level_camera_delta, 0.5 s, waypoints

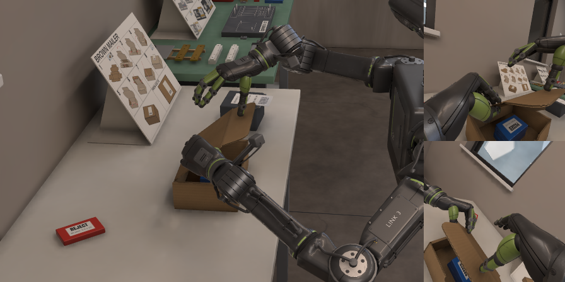R -2 701 1554, -39 91 -15, -84 -42 -35, 96, tips 15 -9 124, 21 103 125, 4 106 125, -13 107 122, -27 101 104. L -45 775 1478, 2 46 89, 79 53 -30, 2, tips 10 -27 124, 21 -43 123, 4 -46 124, -12 -48 121, -28 -49 109. Base. Camera 1724, -2 45 89, 100 4 0

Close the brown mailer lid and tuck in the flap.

R489552506488500527500t501495498i500502499m500500500r500500500l499502499 L507504499501499514498t505467487i500502499m502515490r501505497l501501499 B501500500
